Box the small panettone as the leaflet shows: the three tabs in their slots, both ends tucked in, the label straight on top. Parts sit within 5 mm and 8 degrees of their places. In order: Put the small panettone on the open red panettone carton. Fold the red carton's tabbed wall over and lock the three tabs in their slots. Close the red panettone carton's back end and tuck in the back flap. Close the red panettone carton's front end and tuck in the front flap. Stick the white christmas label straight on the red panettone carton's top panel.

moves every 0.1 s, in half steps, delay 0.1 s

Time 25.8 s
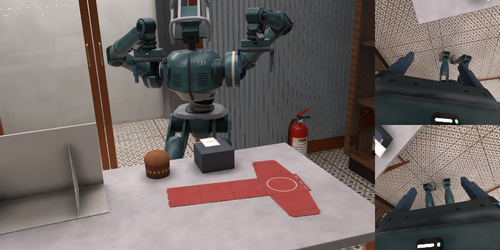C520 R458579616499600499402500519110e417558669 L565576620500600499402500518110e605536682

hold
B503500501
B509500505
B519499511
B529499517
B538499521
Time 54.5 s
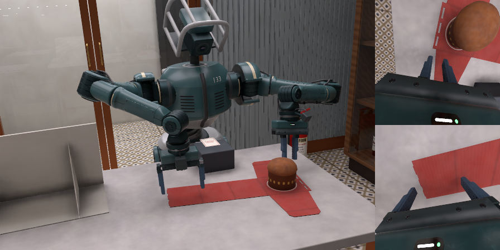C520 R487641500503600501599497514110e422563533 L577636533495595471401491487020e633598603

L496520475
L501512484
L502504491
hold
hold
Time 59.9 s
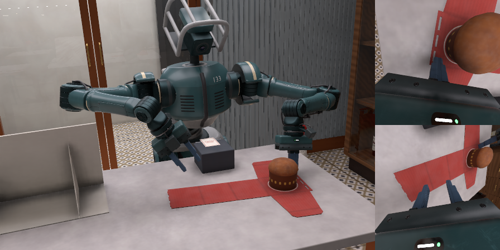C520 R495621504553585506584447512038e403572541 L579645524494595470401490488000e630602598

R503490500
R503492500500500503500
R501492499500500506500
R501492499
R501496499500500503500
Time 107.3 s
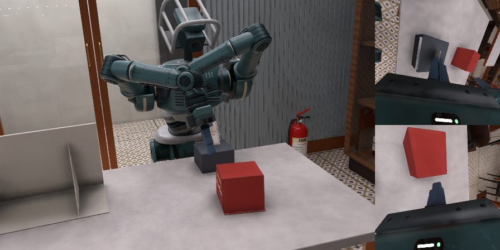C520 R510608492523589460522455413000e436555556 L513612563539581456521446419000e561540594

L502444486500500500500
L500468494
hold
hold
hold
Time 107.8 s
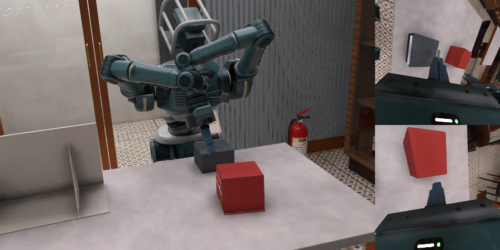C520 R510608492523589460522455413000e436555556 L514600560539581456521446419000e564537597

hold
hold
R509500502500502500500 L505502477499516501500
R514498505500504500500 L509502449497534503500e541510499
R517498505 L516502417496552504500e566522498
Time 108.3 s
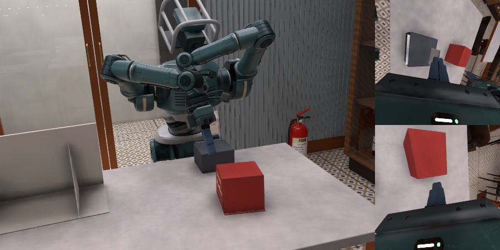C520 R511608492522589460521455413000e436555556 L515600557535581453515445418000e566537597

R513500504500502500500 L516502399496568504500
L517502389495576506500
R503500500 L517500389493578505500
L516500390493578505500
L515500392493576507500
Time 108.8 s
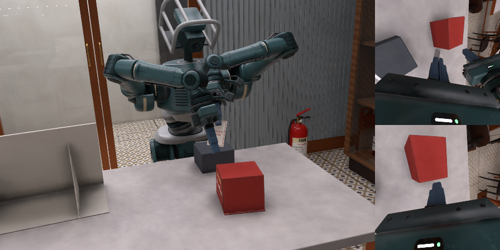C520 R513608493522589460520455413000e438554556 L519600533502579439472442423000e586548596

L516500399493572507500
L515500409492568506500
L513498414493564505500
L513498417493562505500
L512500422493558505500e455570454
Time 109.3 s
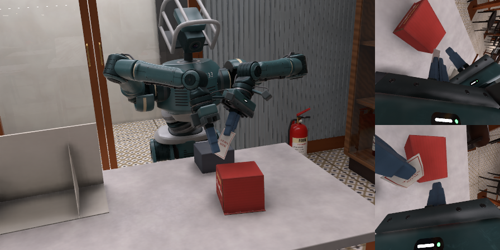C520 R513608493522589460520455413000e438554556 L524600506459575449433437461000e596568591

L509506433494550503500
L506512446496542502500
L505516456496534502500
L512530475496520502500
L518540492
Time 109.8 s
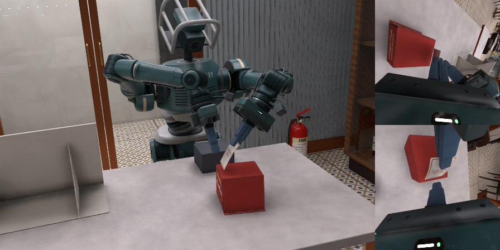C520 R513608493522589460520455413000e438554556 L526603491440573467425434491000e579580581

L524536500
L526528502
L520520502500500500500
L513512501
hold
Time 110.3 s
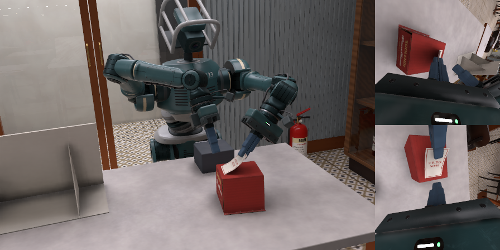C520 R513608493522589460520455413000e438554556 L532611491439572467425434493000e582585581

hold
L500500500
hold
hold
R518518495 L507508498500498500500
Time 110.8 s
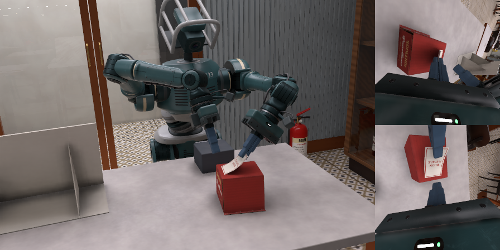C520 R513608493522589460520455413000e438554556 L532611491439572467425434493000e583585581

R535536488 L513514498501496499500
R545548486 L514520499501496499500
R543544488 L510518501
R534534493 L507516501
R520524496 L506514500
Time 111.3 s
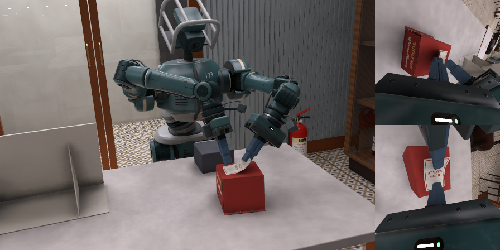C520 R521616491522589460520456413000e447559554 L534614491441573466425435491000e585587582

R507514498 L503512500
R500512500 L501508501
R500512500 L500504500
R500514500501500499500
L500502500
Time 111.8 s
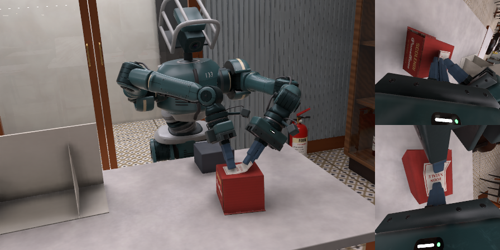C520 R524620490522589459520455413000e449561553 L535617491441573465425435491000e585588582

hold
hold
hold
hold
hold
L501502499
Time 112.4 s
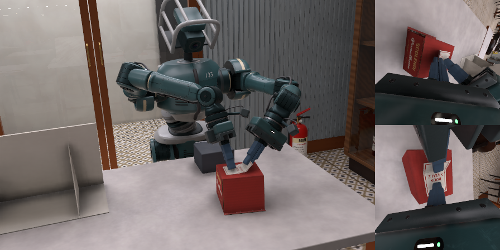C520 R524620490523588459520455413000e449561553 L535617491441573465425435491000e585588582

hold
hold
hold
R500510500 L501500499501500501514
R500508500 L501498499501500501510
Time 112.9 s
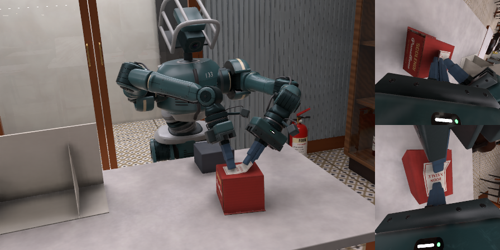C520 R524620490523588459520455413000e449561553 L535617491441573465425435491000e585588582

L511492499
L521480500
L530466503
L537458504500500500540
L557452511500500500540
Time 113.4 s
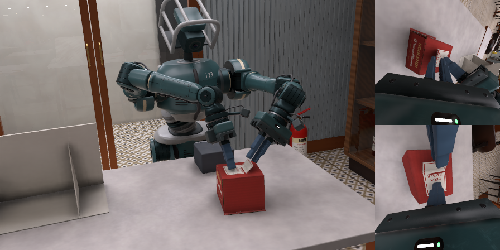C520 R524620490523589459520455413000e449561553 L540612492440573466425434491010e586586583

L573452520500500500540
R500500500 L582454526500500500540
R504492501 L578458527500500500540
R523492502 L558468520501500499540
R540496504 L536478514501502499540
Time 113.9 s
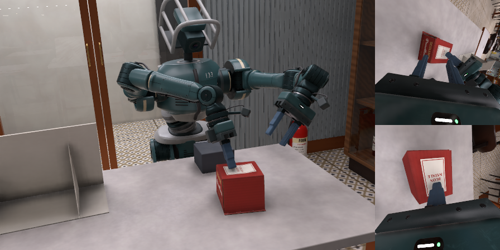C520 R524619490522589460520456413000e450561553 L557601497440572465425434491046e596581588

R533508503 L517492505500502500540
R513514501 L507498501500500500540
R503512500 L500500500500500500537
R500508500
R501498501
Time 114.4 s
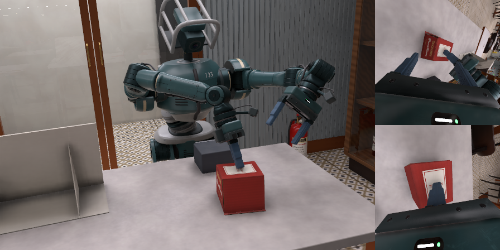C520 R530620491523589459520455413000e455563553 L562598499441573466425435491091e597580590

R507486501
R527474503
R544470505
R537496504 L500500500
R518524501
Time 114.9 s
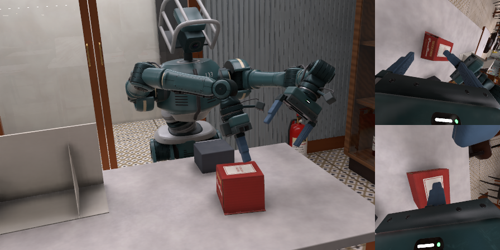C520 R536615491522589460520456413000e460562555 L562598499440573466425434491110e597580590

R503532497
R500524500
hold
hold
hold
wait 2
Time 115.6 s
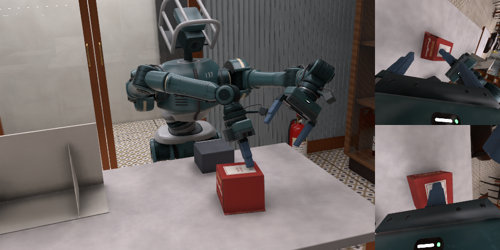C520 R537620491523588459520455413000e462564554 L562598499440573466425434491110e597580590

R499484501
R490458502501500501540
R466430504500500500540
R441418509500500500540
R425420511500500500540e428446513
R428430511500498500540
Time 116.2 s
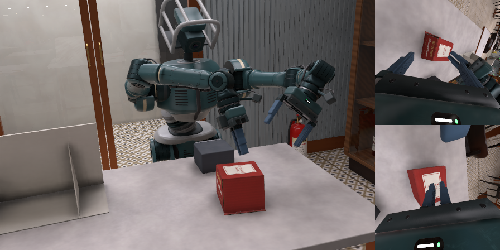C520 R530608492522589460520455413017e456558556 L562598499440573466425434491110e597580590

R447450508500498500540
R468470506500500500540
R485488502501502501540
R496496502501500501540
R500500500500500500540
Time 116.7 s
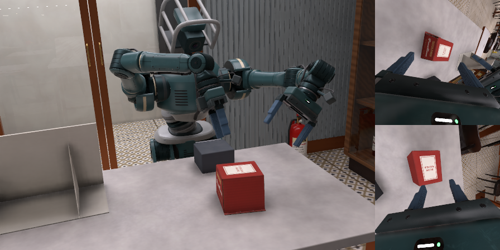C520 R518596494522589460520455413062e444551558 L562598499440573466425434491110e597580590

R500500500500500500540
hold
hold
hold
hold
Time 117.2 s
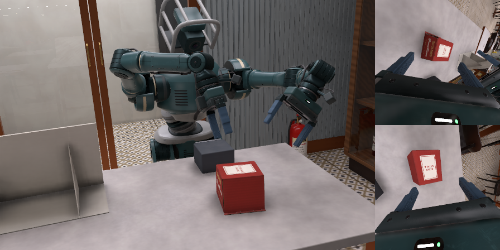C520 R518596494522589460520455413107e444551558 L562598499440573466425434491110e597580590

hold
hold
hold
hold
hold
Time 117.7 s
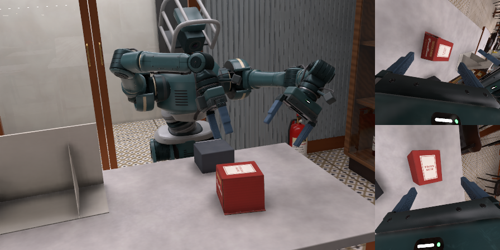C520 R518596494522589460520455413110e444551558 L562598499440573466425434491110e597580590

hold
hold
hold
hold
hold
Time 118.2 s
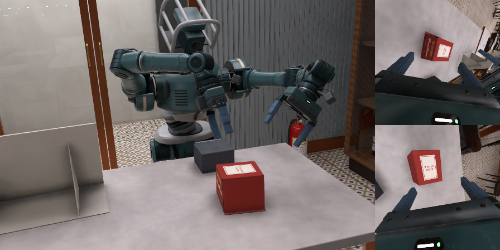C520 R518596494522589460520455413110e444551558 L562598499440573466425434491110e597580590

done
